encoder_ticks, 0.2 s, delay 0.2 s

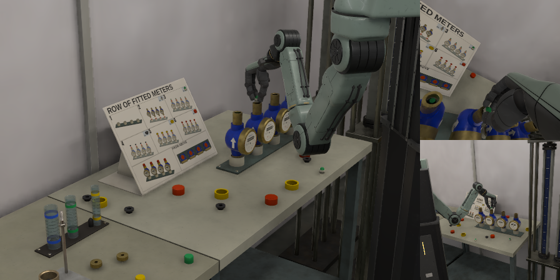R joints 84 30 114 10 -104 -14, 190 -587 224, -2 -8 -100, 42 -91 6, 10, tips 20 40 148, 31 68 150, 8 70 150, -14 52 67. Torso joints 650. Base. Camera 753 1593 941, -17 -92 -37, -98 18 0
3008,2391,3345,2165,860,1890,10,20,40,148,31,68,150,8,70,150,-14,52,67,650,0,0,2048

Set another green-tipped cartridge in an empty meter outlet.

3008,2388,3344,2165,864,1889,0,21,49,146,30,64,149,8,66,148,-14,51,67,650,0,0,2048
